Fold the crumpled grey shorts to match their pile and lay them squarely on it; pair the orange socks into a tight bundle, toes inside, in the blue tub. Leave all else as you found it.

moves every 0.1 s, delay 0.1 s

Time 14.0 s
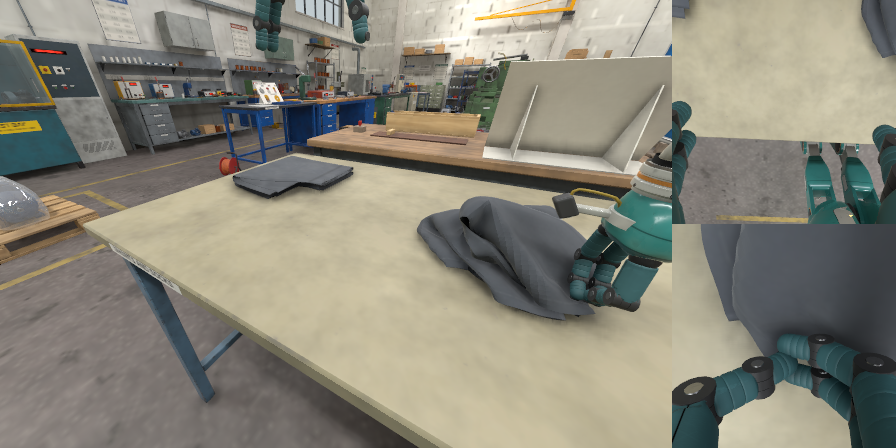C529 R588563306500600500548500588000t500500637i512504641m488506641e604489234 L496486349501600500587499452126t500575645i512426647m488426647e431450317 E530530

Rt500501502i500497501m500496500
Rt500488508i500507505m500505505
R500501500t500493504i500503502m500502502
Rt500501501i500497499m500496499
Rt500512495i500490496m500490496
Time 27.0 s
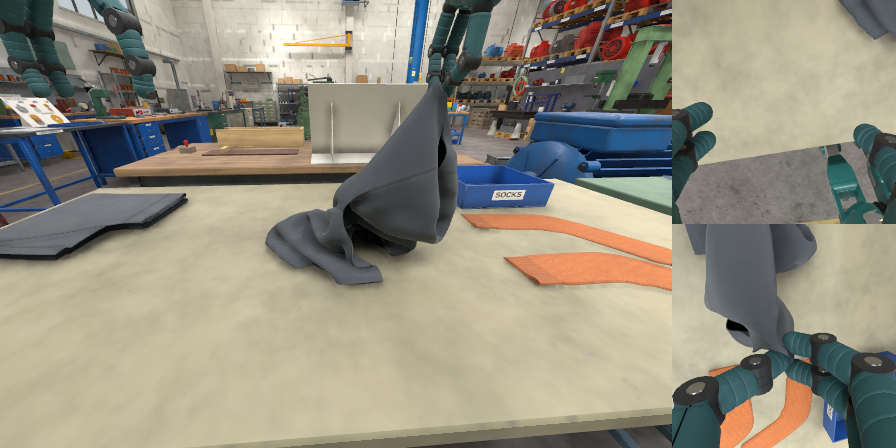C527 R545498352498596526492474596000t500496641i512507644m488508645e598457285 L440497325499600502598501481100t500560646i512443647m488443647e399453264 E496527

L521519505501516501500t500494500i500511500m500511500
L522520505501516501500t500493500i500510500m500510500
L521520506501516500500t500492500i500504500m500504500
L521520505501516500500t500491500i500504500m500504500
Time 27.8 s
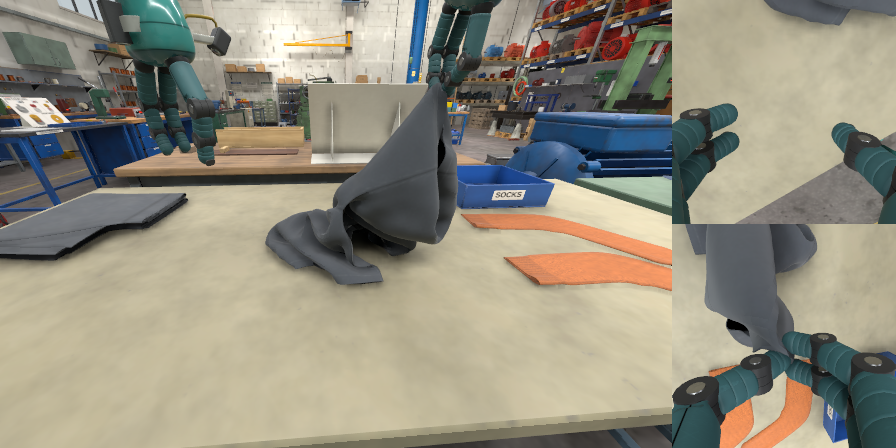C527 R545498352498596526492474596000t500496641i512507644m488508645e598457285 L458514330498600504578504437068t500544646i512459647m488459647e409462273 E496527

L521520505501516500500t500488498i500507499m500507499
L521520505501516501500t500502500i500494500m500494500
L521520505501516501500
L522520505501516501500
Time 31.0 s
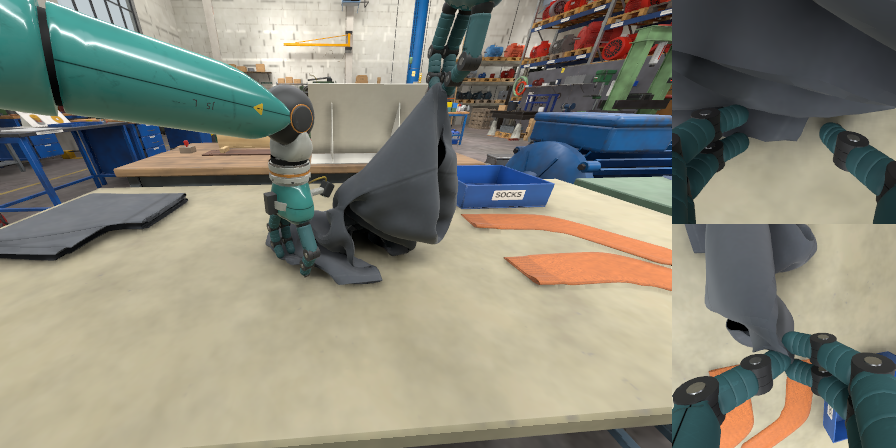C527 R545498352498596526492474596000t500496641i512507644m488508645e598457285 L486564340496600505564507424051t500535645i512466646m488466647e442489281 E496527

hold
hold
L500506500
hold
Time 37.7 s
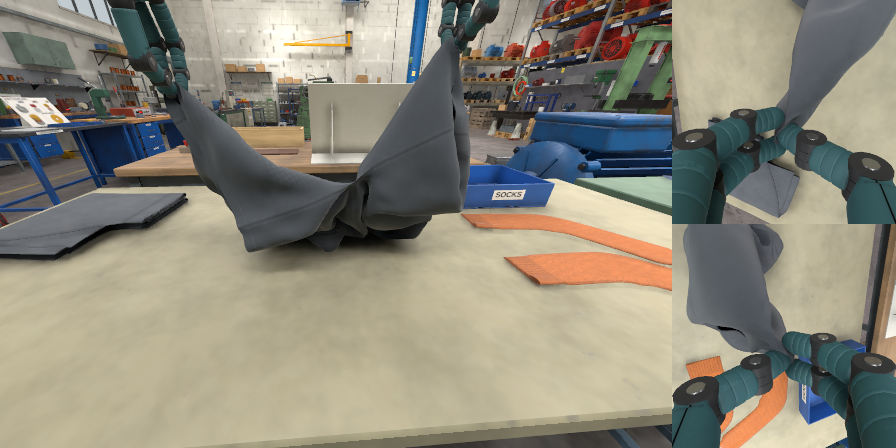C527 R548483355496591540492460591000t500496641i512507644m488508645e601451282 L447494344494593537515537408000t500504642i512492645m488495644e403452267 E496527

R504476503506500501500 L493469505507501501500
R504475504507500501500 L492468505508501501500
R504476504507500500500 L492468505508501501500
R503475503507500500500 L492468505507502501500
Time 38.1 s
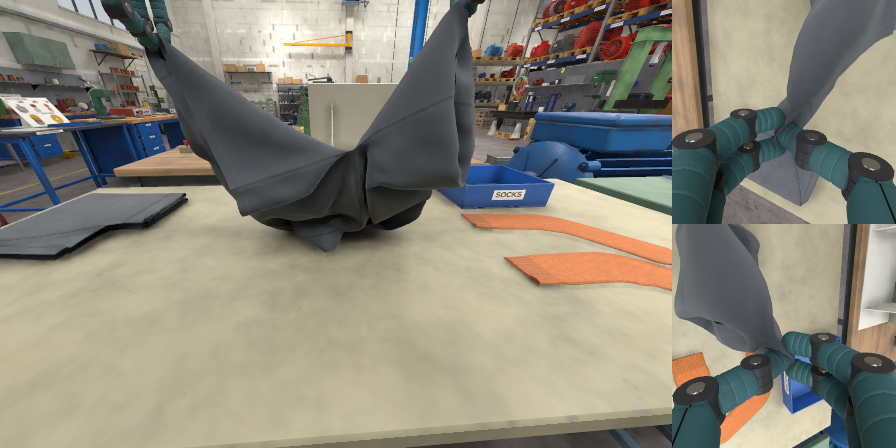C527 R549472357496587549493451587000t500496641i512507644m488508645e603447280 L444480347494588547513547413000t500504642i512492645m488495644e401447264 E496527

R503476503507500501500 L492469504507502501500
R503476504507500501500 L492469504508501501500
R504475504507500500500 L493469504507501501500
R504475504507500500500 L492468505507501501500
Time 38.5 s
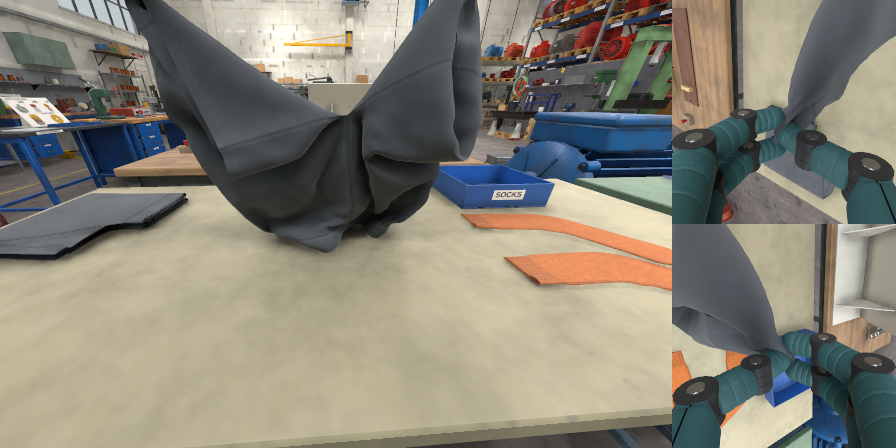C527 R550462359495582557493442581000t500496641i512507644m488508645e603444279 L441467349494583556511556418000t500504642i512492645m488495644e399443261 E496527

R503476504507500501500e502490495 L492468505508502501500
R503476504507500501500 L492469505508502501500
R503475503507500501500 L492468504507501501500
R504475503507500500500 L492468504507501501500
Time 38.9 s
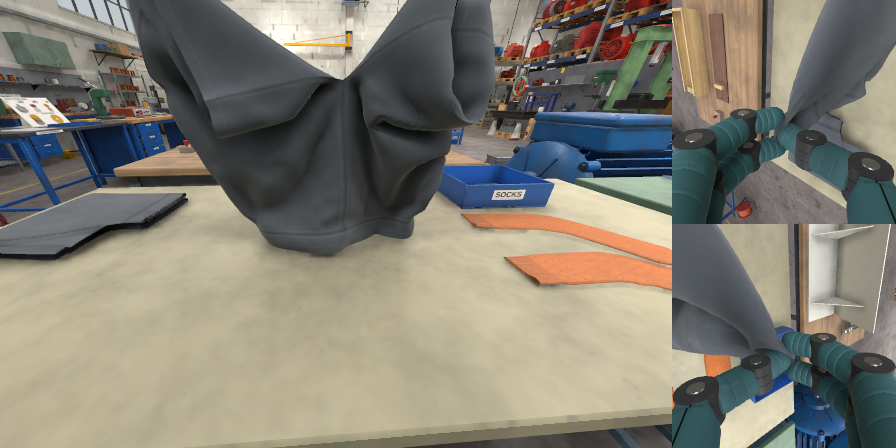C527 R552451361494575565494434575000t500496641i512507644m488508645e604440277 L437453351494576565508565424000t500504642i512492645m488495644e399439259 E496527

R504477504506500500500 L493471504507501501500
R502486503504500500500 L495482503505501501500
hold
hold
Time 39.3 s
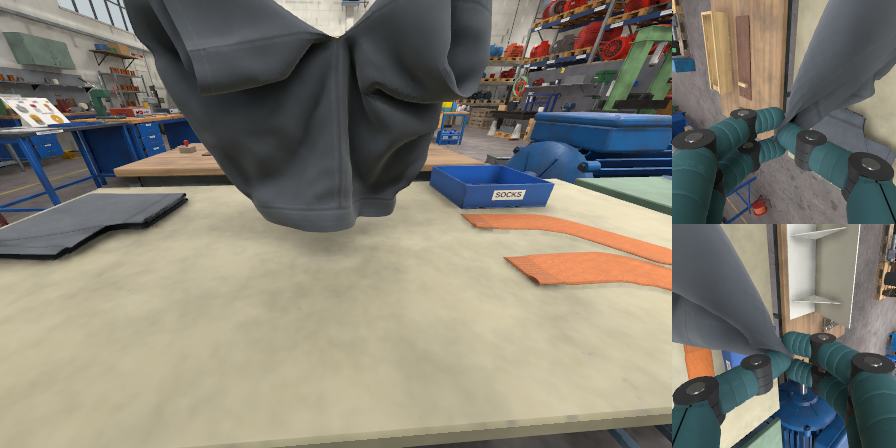C527 R553443363494571571494429570000t500496641i512507644m488508645e604438276 L435443352494571571506571430000t500504642i512492645m488495644e399436258 E496527

hold
R501499499
hold
hold
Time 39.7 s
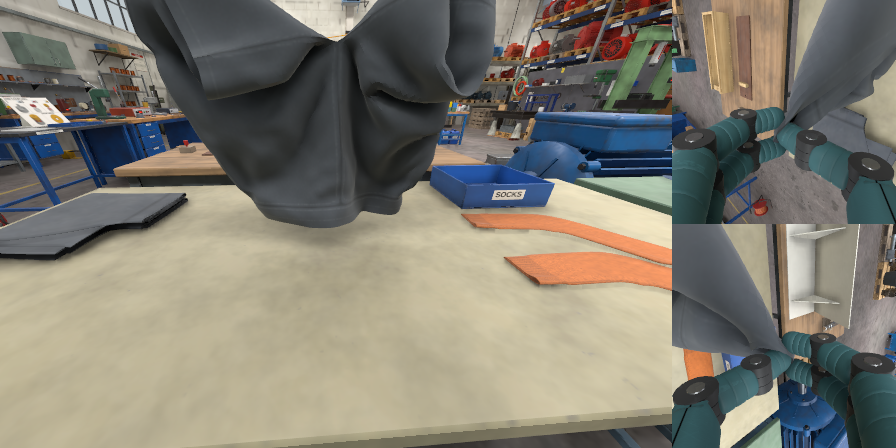C527 R553443363494570571494429570000t500496641i512507644m488508645e604438276 L435443352494570571506571430000t500504642i512492645m488495644e399436258 E496527

hold
L500500500
hold
hold
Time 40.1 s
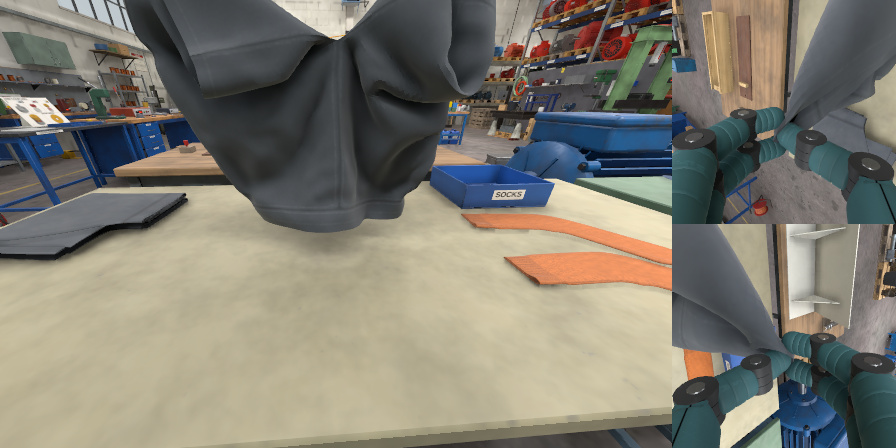C527 R553443363494571571494429570000t500496641i512507644m488508645e604438276 L435443352494571571506571430000t500504642i512492645m488495644e399436258 E496527

hold
hold
hold
hold
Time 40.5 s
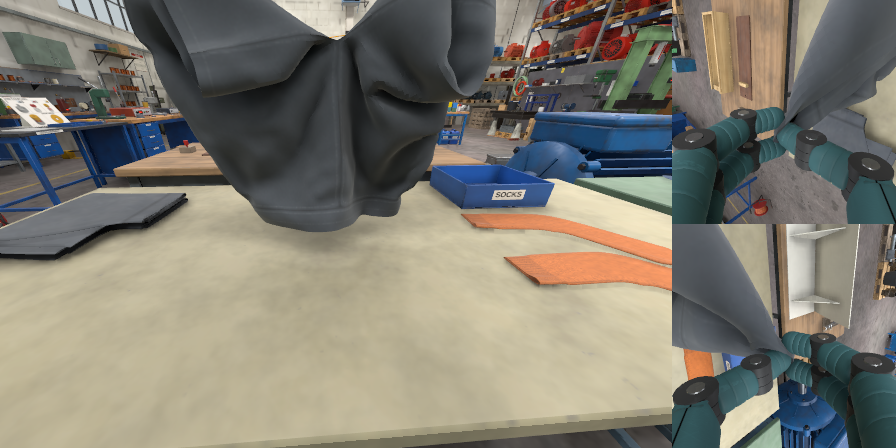C527 R553443363494571571494429570000t500496641i512507644m488508645e604438276 L435443352494571571506571430000t500504642i512492645m488495644e399436258 E496527

hold
hold
hold
hold
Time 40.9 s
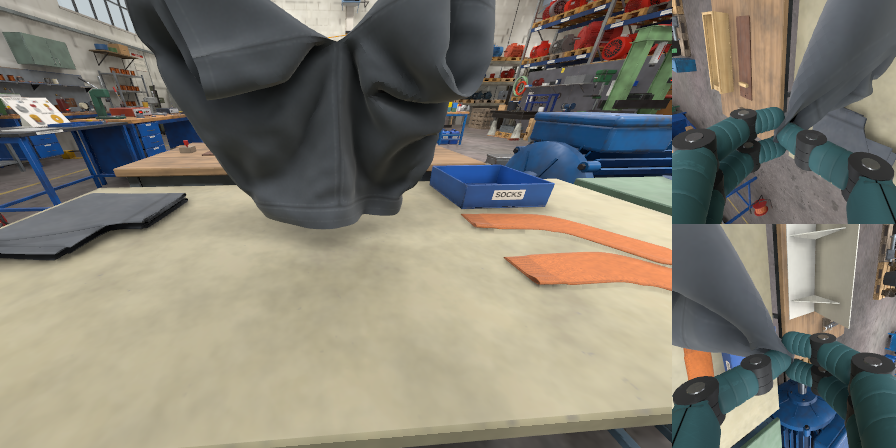C527 R553443363494571571494429570000t500496641i512507644m488508645e604438276 L435443352494571571506571430000t500504642i512492645m488495644e399436258 E496527

hold
hold
hold
hold
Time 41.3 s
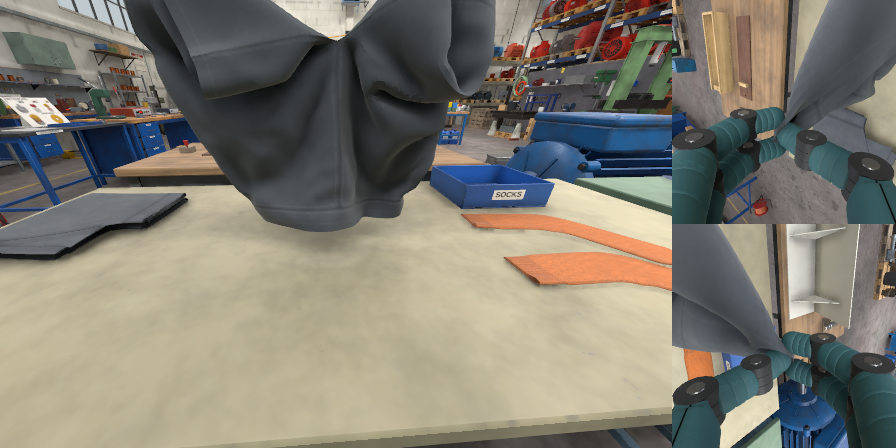C527 R553443363494571571494429570000t500496641i512507644m488508645e604438276 L435443352494571571506571430000t500504642i512492645m488495644e399436258 E496527

hold
hold
hold
hold
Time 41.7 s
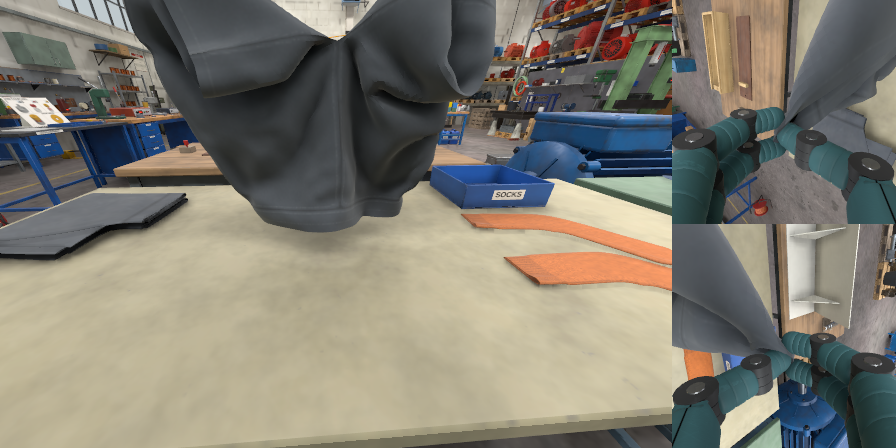C527 R553443363494571571494429570000t500496641i512507644m488508645e604438276 L435443352494571571506571430000t500504642i512492645m488495644e399436258 E496527

hold
hold
hold
hold
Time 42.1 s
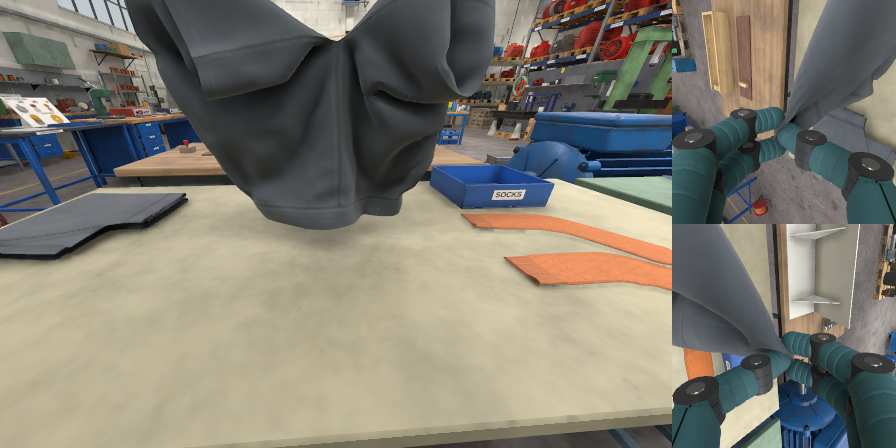C527 R553443363494571571494429570000t500496641i512507644m488508645e604438276 L435443352494571571506571430000t500504642i512492645m488495644e399436258 E496527

hold
hold
hold
hold
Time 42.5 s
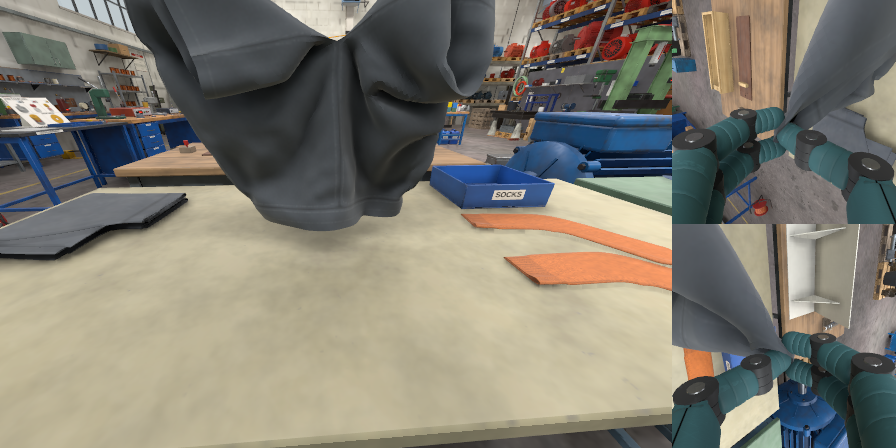C527 R553443363494571571494429570000t500496641i512507644m488508645e604438276 L435443352494571571506571430000t500504642i512492645m488495644e399436258 E496527

hold
hold
hold
R501501483497500500500 L500500483497500500500
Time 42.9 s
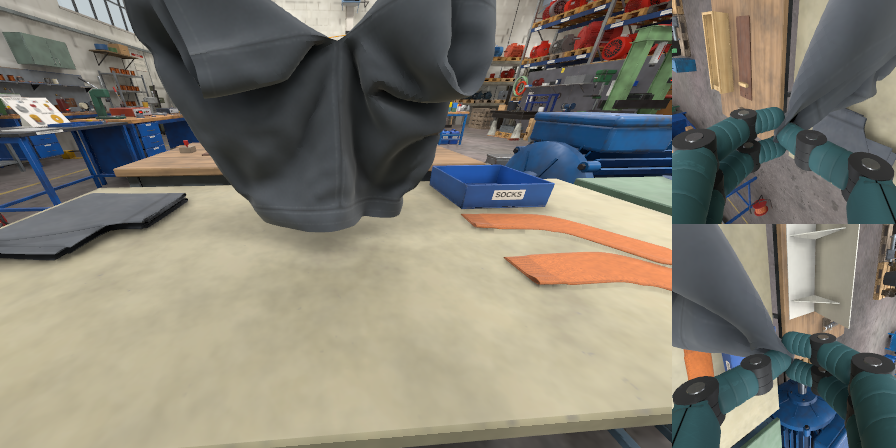C527 R553443363494571571494429570000t500496641i512507644m488508645e604438276 L435443352494571571506571430000t500504642i512492645m488495644e399436258 E496527

R502502466494500500500 L501501466494500499500
R502501458492500500500 L501500458492500499500
R502502458491500499500 L501502459492500499500
R502502460492500499500e511493488 L501503461492500500500
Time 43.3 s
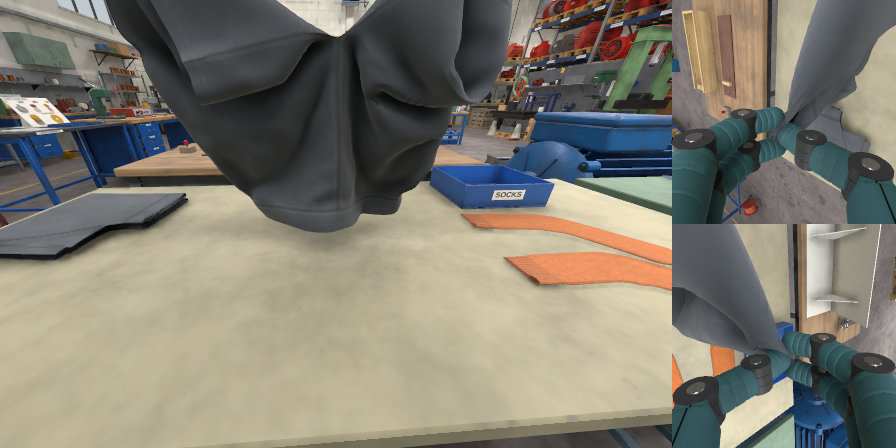C527 R554444349494576564494435576000t500496641i512507644m488508645e608437273 L436444339495576564506565424000t500504642i512492645m488495644e395435253 E496527

R502503461492500499500e511493488 L500503461491500500500
R503502460491500499500e510495489 L500502460491500499500
R503503460491500499500e509496490 L501503459491499499500
R502501459492500500500 L501501459492500499500
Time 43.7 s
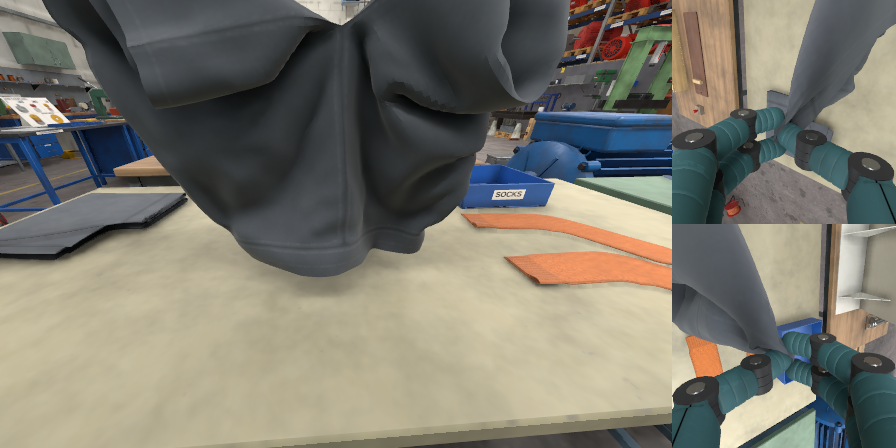C527 R555446332496583555493445583000t500496641i512507644m488508645e613435268 L436445322495583555507555417000t500504642i512492645m488495644e390434247 E496527

R502503460492500500500 L501502460492500500500e492495484
R502503460491500499500e508491486 L500503460491500500500e493494485
R502503464492500499500e507490486 L501503463492500499500m500517491
R502509480494500500500e506498492 L500510480494500499500
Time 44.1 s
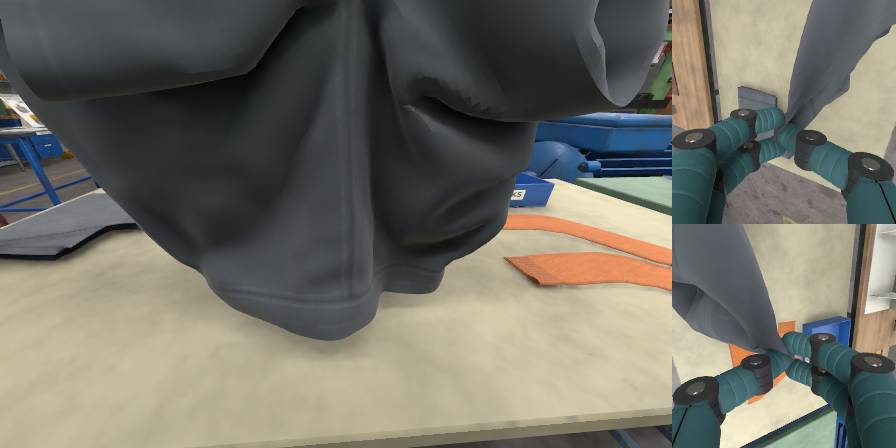C527 R556447314497589545493454589000t500496641i512507644m488508645e617432263 L437446304496589545507546411000t500504642i512492645m488495644e387432240 E496527

R500512497 L500513497
R499518506 L500519506
R499519509 L499519508
R499518512501500500500 L499517512501500500500
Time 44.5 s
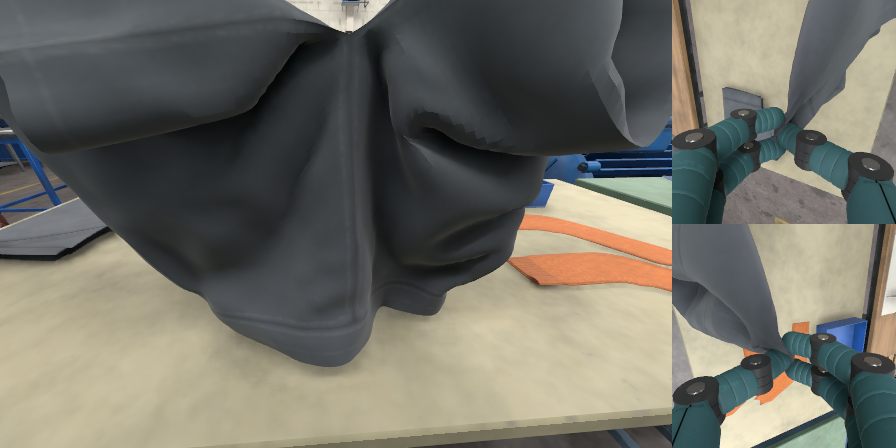C527 R556454312496591542492458590000t500496641i512507644m488508645e619433261 L437453302496591542508542410000t500504642i512492645m488495644e385433238 E496527

R499518516502500500500 L499518516502500500500
R498519519 L499520519
R499520521502500500500 L498521520502500500500
R499520521 L498520520502500500500
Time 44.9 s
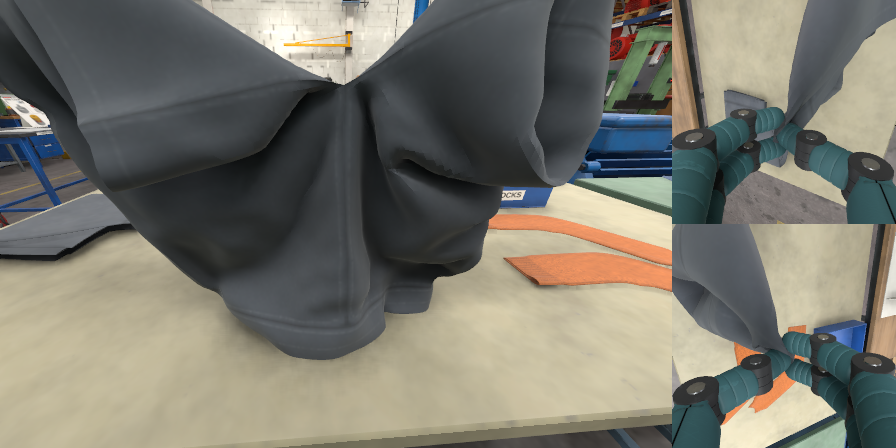C527 R555462320496590544492456590000t500496641i512507644m488508645e619437263 L436462309496590544508544410000t500504642i512492645m488495644e384437240 E496527

R499519520502500501500 L498520519502500500500
R498519520502500501500 L499519520502500500500
R498520520502500500500 L499520520502500500500
R499522520503500500500 L498523520503500500500
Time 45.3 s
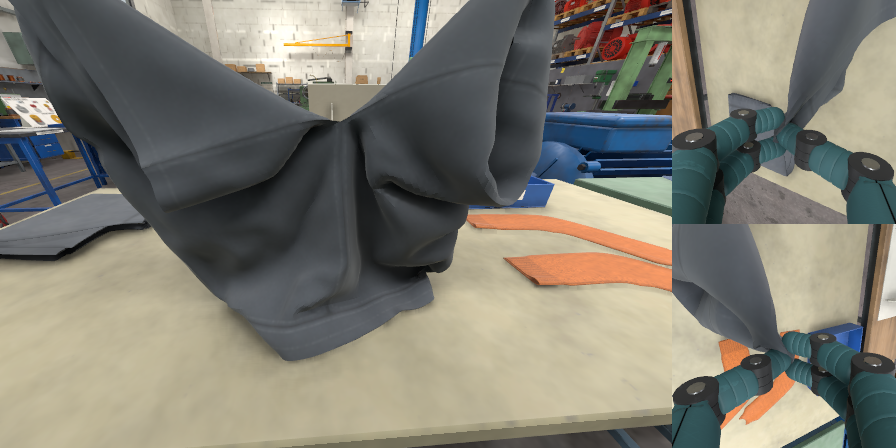C527 R554471328496589546492454588000t500496641i512507644m488508645e619442266 L435470318496589546508546412000t500504642i512492645m488495644e384441243 E496527

R499524521504500500500 L498525521503500500500
R498525521504500501500 L499525520504500500500
R498525521503500501500 L499525521504500500500
R499525521503500500500 L498525521504500500500
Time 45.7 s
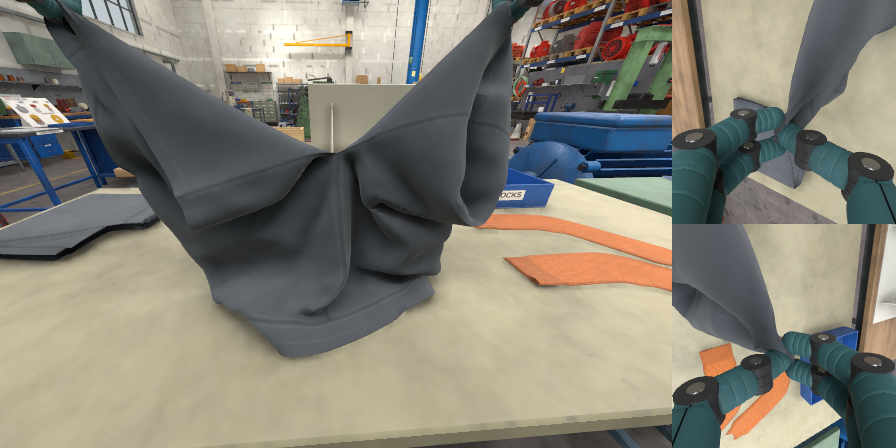C527 R554481337496586550493450586000t500496641i512507644m488508645e618447269 L435481327495586550508550414000t500504642i512492645m488495644e385446247 E496527

R498525521504500500500 L498525521503501501500
R498525521504500501500 L498525520503501501500
R499525521504500501500 L499526520504500500500
R499525521504500500500 L499525521504500500500
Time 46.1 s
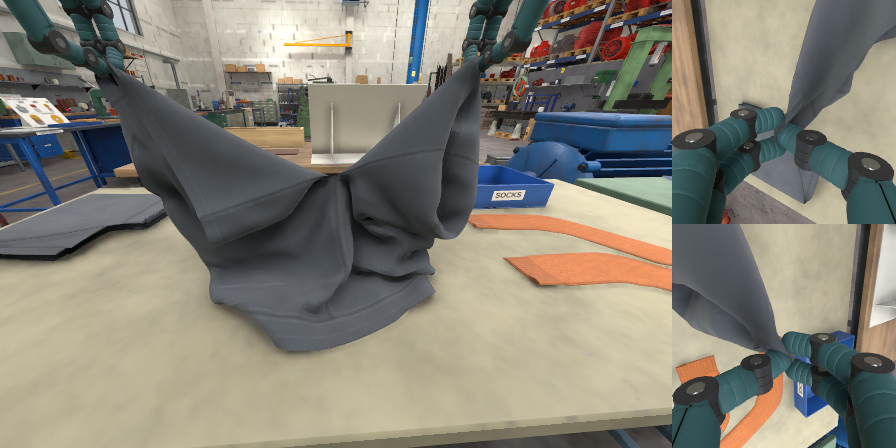C527 R553492347495584554493445584000t500496641i512507644m488508645e617453272 L434492337495584554507554416000t500504642i512492645m488495644e386451250 E496527

R499526522504500500500 L498526521504500500500
R498526521503500501500 L498526521504500500500e504511509
R498525521503500501500 L499525521504500500500
R498525521504500500500e493512508 L499525521503500500500
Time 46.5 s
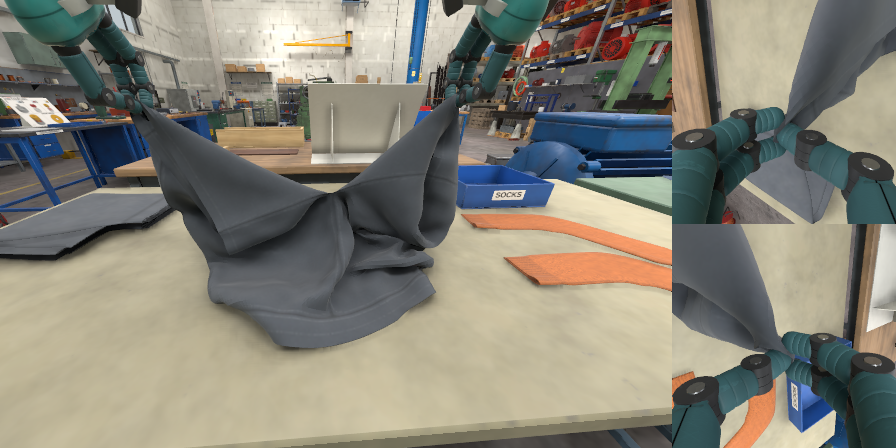C527 R552503356495581558493442581000t500496641i512506644m488508645e615459275 L433503346495581558507559419000t500504642i512492645m488495644e387457254 E496527

R499524521504500500500 L498524520504500500500
R499524520503500500500 L498525519
R499524519503501500500 L498524518503500500500
R499524518503501501500 L499523518503500500500
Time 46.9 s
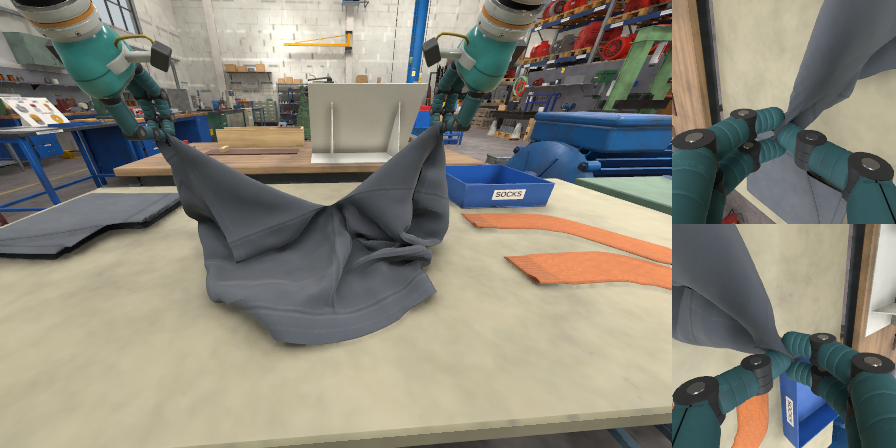C527 R551513365495578562493438578000t500496641i512506644m488508645e611465279 L432513355495579562507562422000t500504642i512492645m488495644e390463258 E496527

R499524518503500501500 L499524517503500500500
R499524518503500500500 L499524517503500501500
R498524518503500500500 L499525518
R498524518 L499524518502500500500
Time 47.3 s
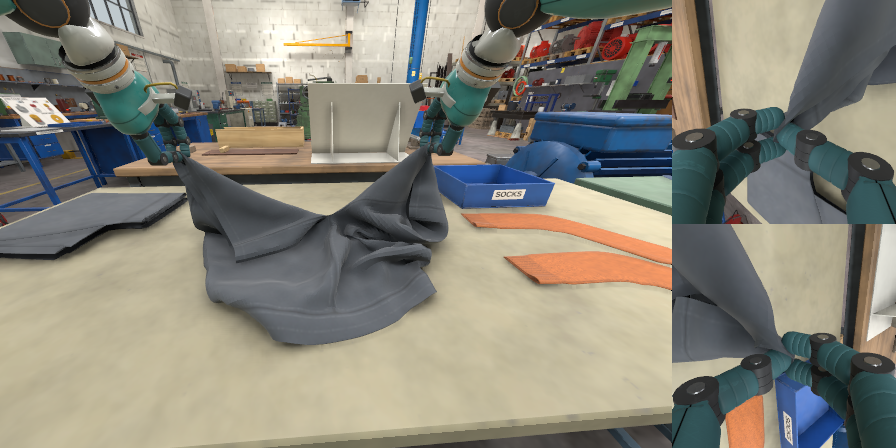C527 R551524373495576565494435576000t500496641i512506644m488508645e607472282 L432524362494576565506565424000t500504642i512492645m488495644e393469262 E496527

R499524518502500500500 L499524518503500500500
R499524518503500500500 L499524518503500500500
R499524518503500501500e486513505 L499524517503500500500
R499523518503500501500 L498523517503500500500
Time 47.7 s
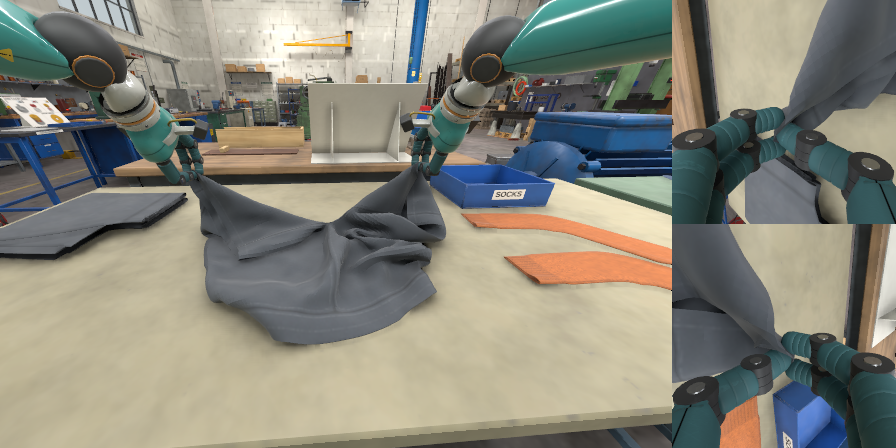C527 R550534381494574567494433574000t500496641i512506644m488508645e602479284 L431534370494574567506567426000t500504642i512492645m488495644e398476266 E496527

R499524517503500500500 L498523518503500500500
R498526517502500500500 L499526518
R498522517503500500500 L499522517502500500500
R500513511 L499513510502500500500
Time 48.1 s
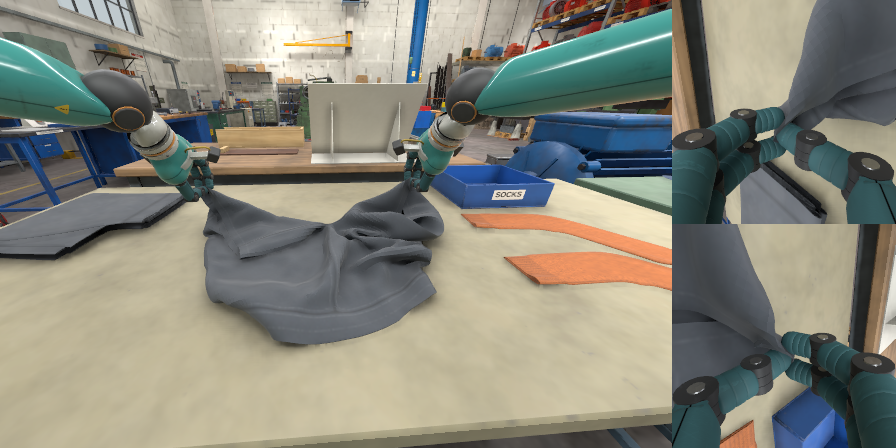C527 R549545388494572570494430571000t500496641i512506644m488508645e594485286 L430544378494572569506570428000t500504642i512492645m488495644e405483270 E496527

L500505503
R500499500
hold
hold
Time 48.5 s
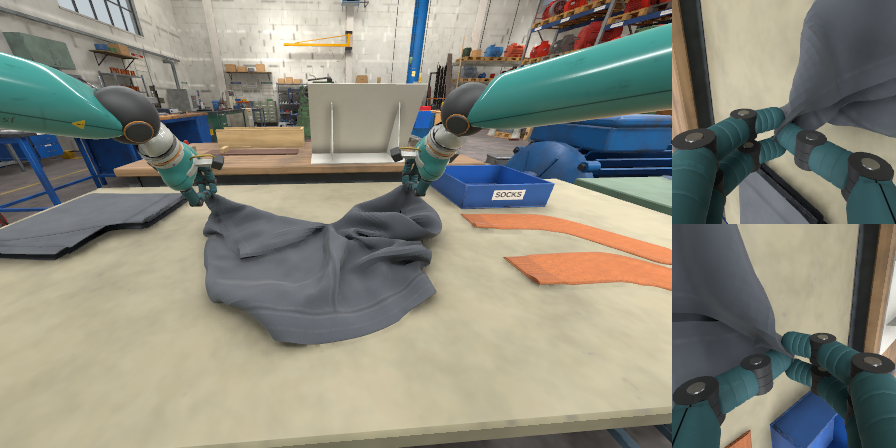C527 R549547390494570571494429570000t500496641i512506644m488508645e591487287 L430547380494571570506571430000t500504642i512492645m488495644e408486271 E496527

hold
R500499500
hold
hold
hold
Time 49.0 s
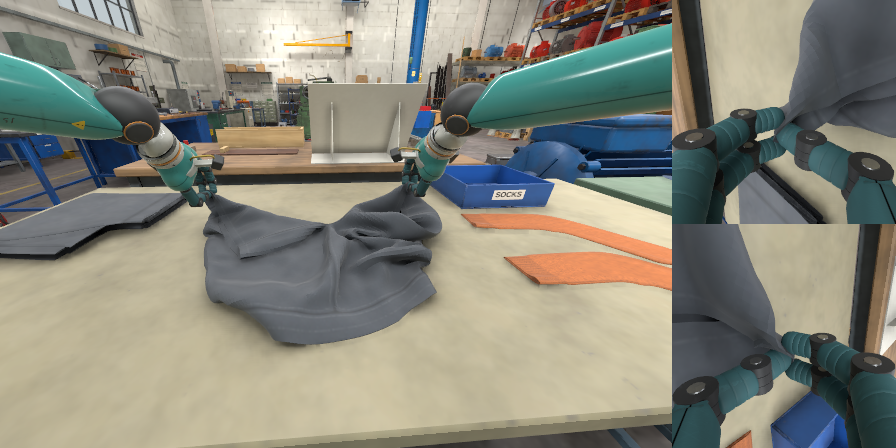C527 R549547390494570571494429570000t500496641i512506644m488508645e591488287 L430547380494571570506571430000t500504642i512492645m488495644e408486271 E496527

hold
R500502501496500500500t500519488i500484492m500482491
R500503503493500500500t500506496i500495497m500493496
R500503503492500499500t500485503i500513502m500511501
R501503502492500499500t500474504i500523503m500521502
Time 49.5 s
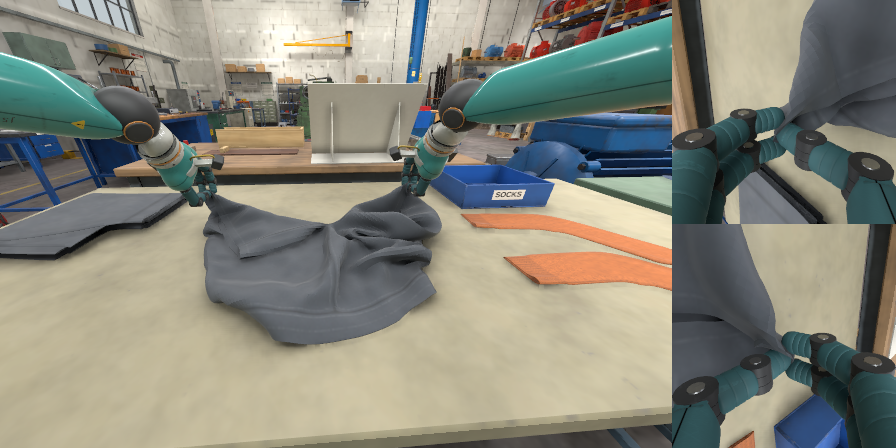C527 R549548391494575566494434575000t500496641i512507644m488508645e588487288 L430547380494571570506571430000t500504642i512492645m488495644e408486271 E496527

R500503503492500500500t500471504i500525502m500524502
R500503503492500500500t500492502i500506501m500505501
R501500503492500499500t500495500i500504500m500505500
R501495504493500499500t500491500i500509500m500509500
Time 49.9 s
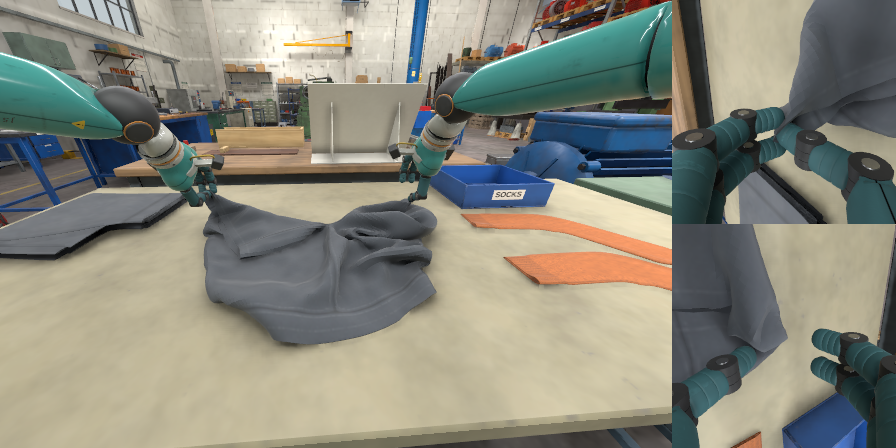C527 R550549392495582557493443582036t500472645i512527647m488526647e580487290 L430547380494571570506571429000t500504642i512492645m488495644e408486271 E496527

R501494504493500499500t500488500i500512500m500513500
R500494501493500500500
R500486495494498500500
R501476491494497499500
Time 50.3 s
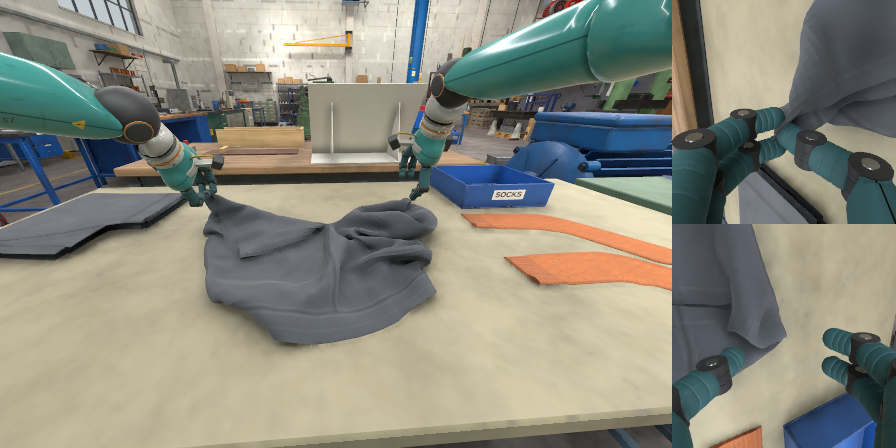C527 R550546392495588548492452587057t500462645i512536647m488537647e566484291 L430547380494571570506571429000t500504642i512492645m488495644e408486271 E496527

R503470489494496499500
R501470489494496499500
R501471488494496499500
R499472487494496499500 L499500500
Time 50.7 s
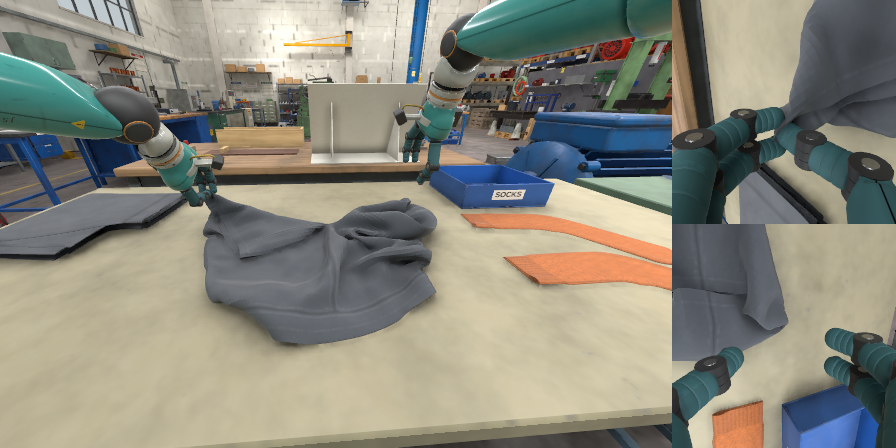C527 R551534388494592540487460591059t500462645i512537647m488538647e572477292 L430547380494571570506571430000t500504642i512492645m488495644e408486271 E496527

R498483480494496499500e521487498
R494496472495496499500e531493495
R492503466495496499500
R491504464495495499500
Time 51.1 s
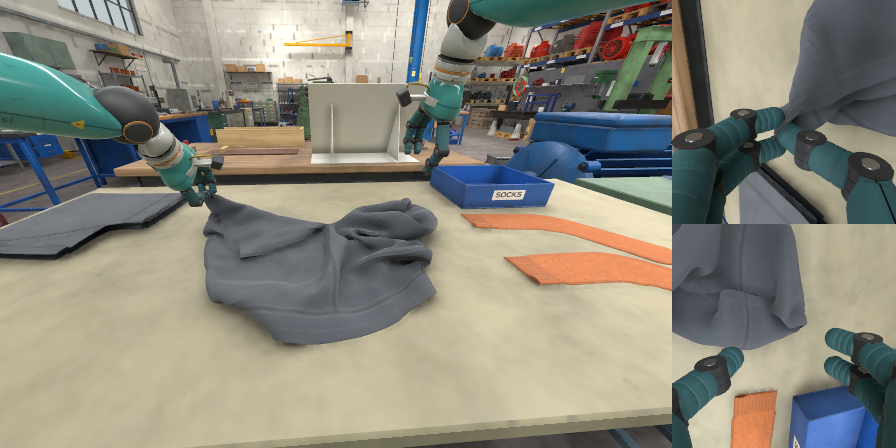C527 R549529378494594532481467592059t500462645i512537647m488538647e582472291 L430547380494571570506571430000t500504642i512492645m488495644e408486271 E496527

R490504462495495499500
R490503462495495499500
R490503463495495499500
R490504463495495499500e516497494
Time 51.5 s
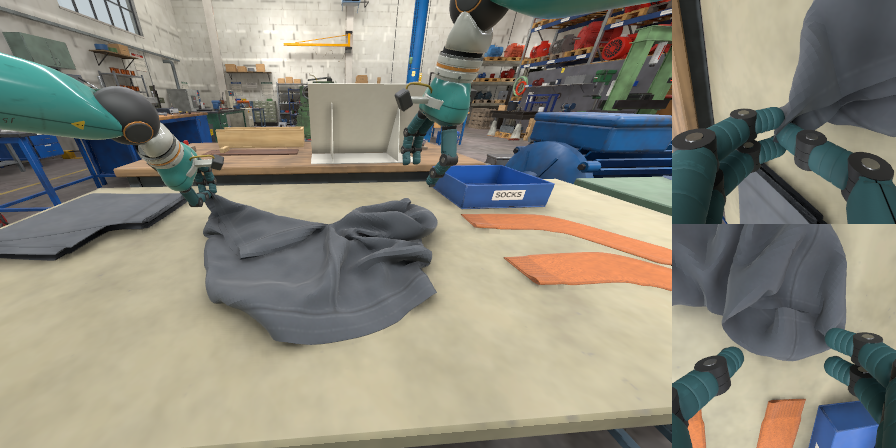C527 R545531361494596526473474593059t500462645i512537647m488538647e594473288 L430547380494571570506571430000t500504642i512492645m488495644e408486271 E496527

R490504462495496499500
R491504463495496499500
R490509463495496499500
R491517463495496499500
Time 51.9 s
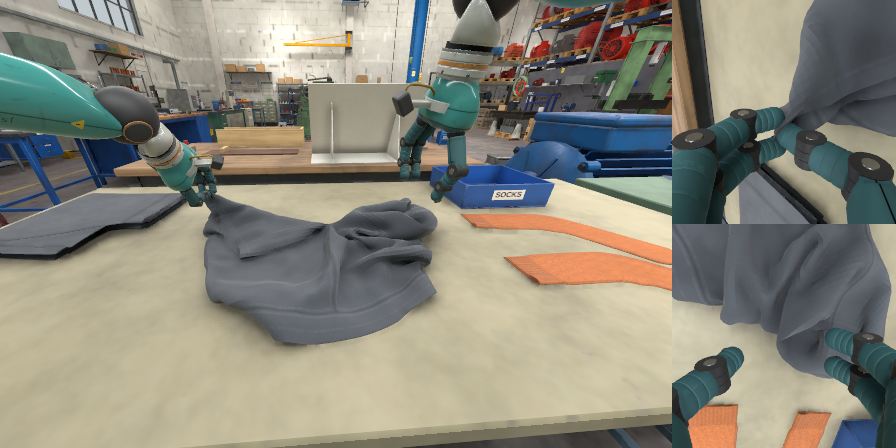C527 R541532345494598519467480592059t500462645i512537647m488538647e600472285 L430547380494571570506571430000t500504642i512492645m488495644e408486271 E496527

R491523464496497499500
R491524464496498499500
R491523463496498498500e503507498
R491523463496498498500
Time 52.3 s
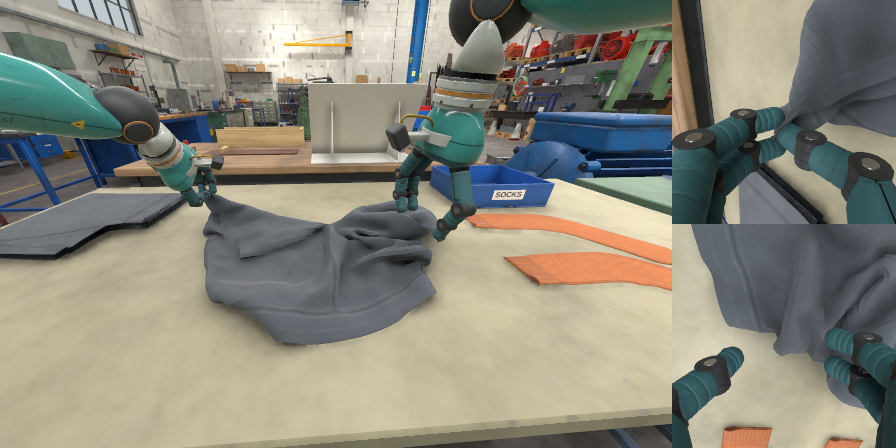C527 R537542329495599513463486592059t500462645i512537647m488538647e604476283 L430547380494571570506571429000t500504642i512492645m488495644e408486271 E496527

R494516475497498499500
R498508489
hold
R500500500
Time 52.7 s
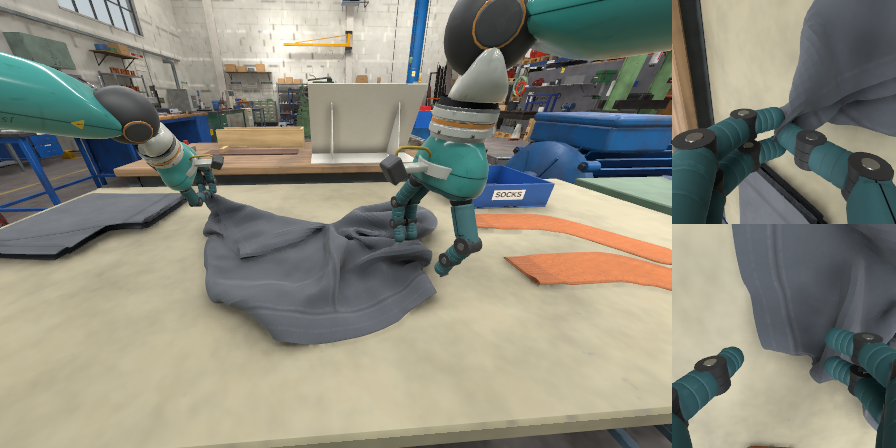C527 R535547320496599510461489592059t500462645i512537647m488538647e604478283 L430547380494571570506571430000t500504642i512492645m488495644e408486271 E496527

hold
R499505499500499500500
R499513498500498500500
R500519497500497500500
R500520498500497500500
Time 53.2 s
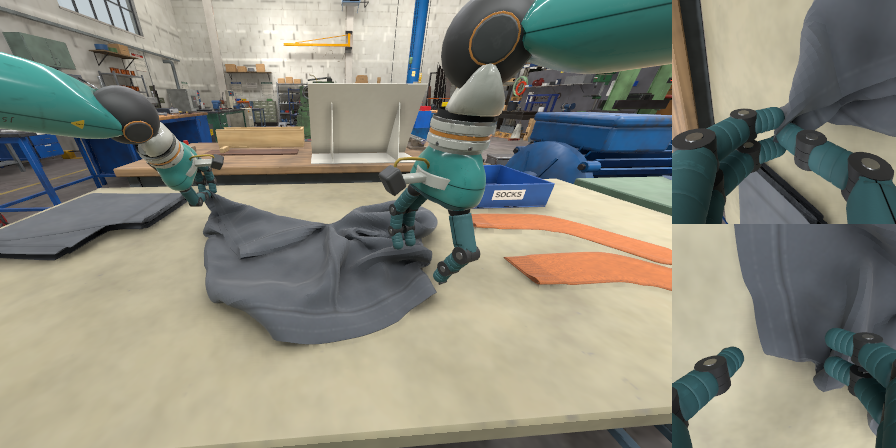C527 R535551319496599509459490591059t500462645i512537647m488538647e604480282 L430547380494571570506571430000t500504642i512492645m488495644e408486271 E496527

R500520497500497500500
R500519497500497500500
R500516498
R500512500
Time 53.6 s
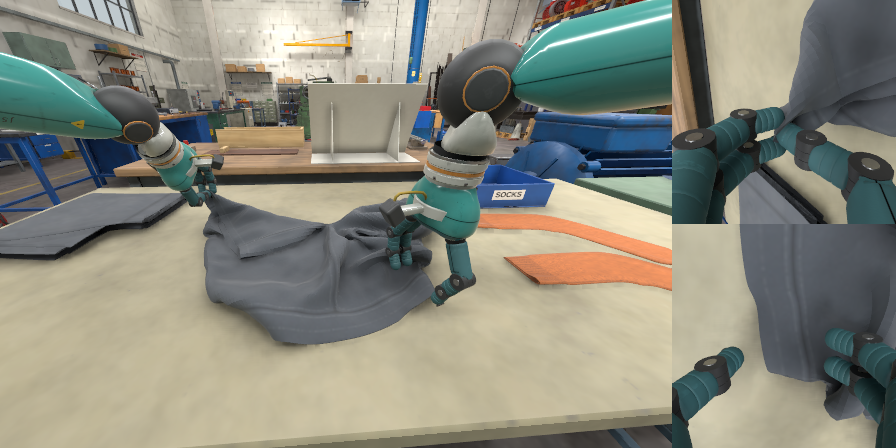C527 R535559318496599509455490589059t500462645i512537647m488538647e604484282 L430547380494571570506571430000t500504642i512492645m488495644e408486271 E496527

R500509501
R500509501
R499509501
R499509501
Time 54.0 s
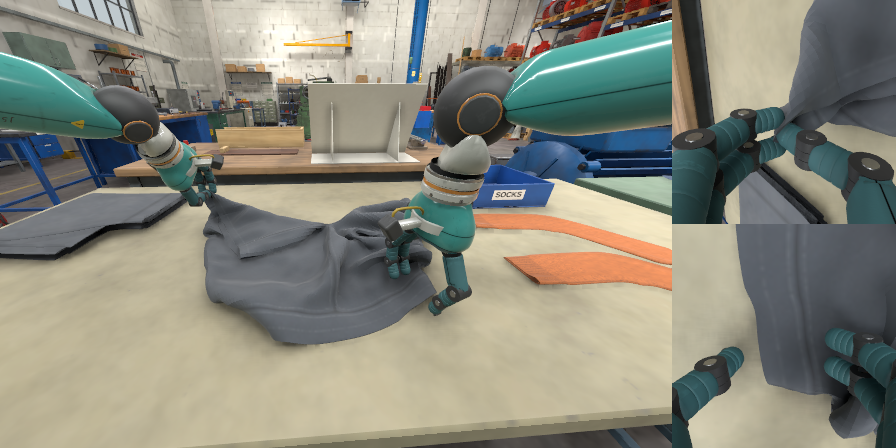C527 R535563318496599509455490589059t500462645i512537647m488538647e603487282 L430547380494571570506571430000t500504642i512492645m488495644e408486271 E496527

R500506500
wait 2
R500502500
Rt500502500i500498500m500498500
Rt500510499i500492499m500492499
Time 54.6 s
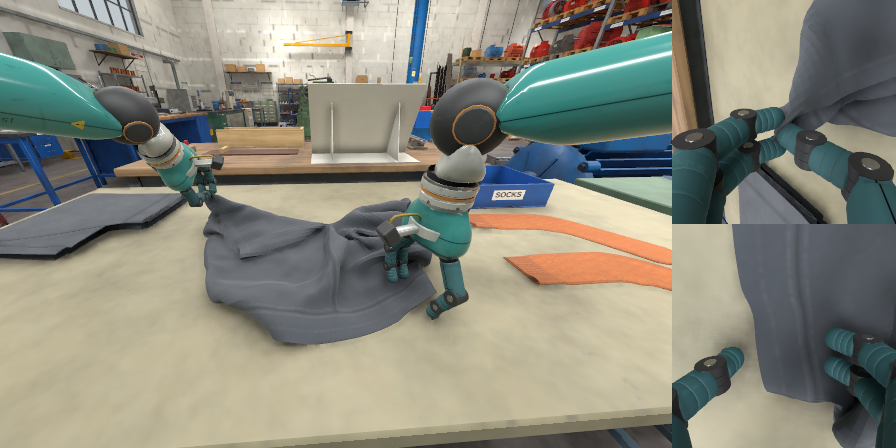C527 R535565319496600509455490589058t500462645i512537647m488538647e602488282 L430547380494571570506571429000t500504642i512492645m488495644e408486271 E496527

R500502500501500501500t500518497i500486498m500486498
Rt500529492i500478495m500478495
Rt500524493i500481496m500481496
R500501500501500500500t500513497i500488498m500487498
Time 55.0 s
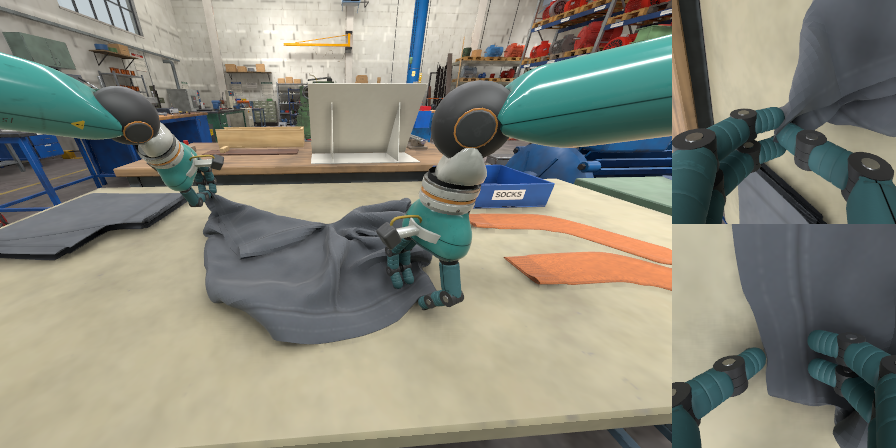C527 R535566318495599509455489589021t500483641i512521644m488521644e603488282 L430547380494571570506571429000t500504642i512492645m488495644e408486271 E496527

Rt500500502i500497501m500496501
R500501500501500501500t500495504i500501502m500501502
Rt500495504i500502502m500502502
R501500500501500500500t500493503i500504502m500504502
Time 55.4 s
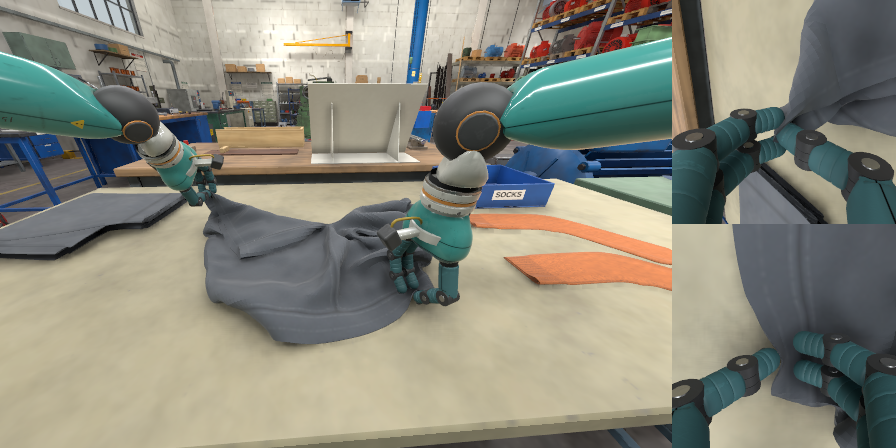C527 R535566319494599511455488589010t500487641i512515644m488515644e603489281 L430547380494571570506571430000t500504642i512492645m488495644e408486271 E496527

R500500500501500500500t500493503i500504502m500504502
R500501500t500494503i500504502m500504502
Rt500499501i500500501m500500501
R501502499501500500500t500509497i500492497m500492497
